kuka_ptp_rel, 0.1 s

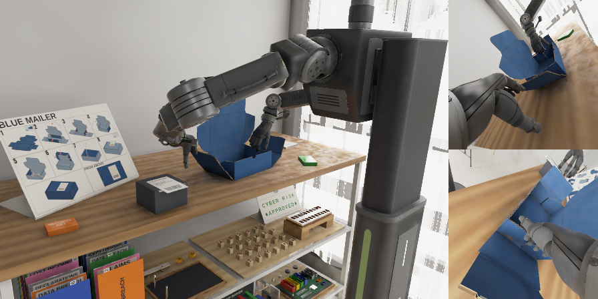R joints 59 36 -79 76 89 -63 -60, 518 -144 61, 2 -21 -98, -6 98 -21, 0, tips 54 81 67, 19 70 89, 4 71 93, -11 65 89, -26 58 77. L joints 24 72 -50 100 128 -30 -74, 461 279 112, 19 -28 -94, -53 78 -33, 71, tips 13 1 105, 18 -80 107, 3 -84 105, -10 -82 102, -23 -83 89. Torso joints 798. Base. Camera -535 965 487, 74 -62 -27, -64 -77 2

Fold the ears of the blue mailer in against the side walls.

L: PTP_REL {A1 -1.65, A2 -2.00, A3 1.34, A4 -0.11, A5 1.45, A6 0.98, A7 -2.39}
L: GRIP(69.7)
L: SET_middle({middle_x 0.0, middle_y 1.0, middle_z 0.1})
